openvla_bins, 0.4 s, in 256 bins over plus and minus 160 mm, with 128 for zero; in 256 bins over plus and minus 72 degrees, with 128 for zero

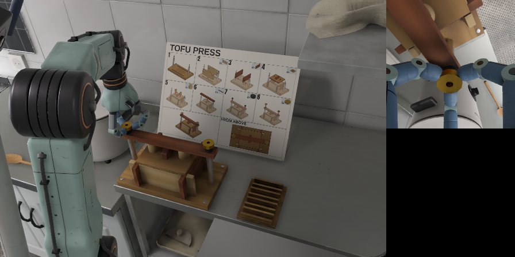R -181 3 1016, 8 77 63, -99 14 -5, 22, tips 0 -20 132, 16 9 132, -17 10 132. Base. Camera 774, -9 -78 -63

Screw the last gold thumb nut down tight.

129 128 128 134 192 181 13 128 129 127 128 128 128 128 128 128 128 128 128
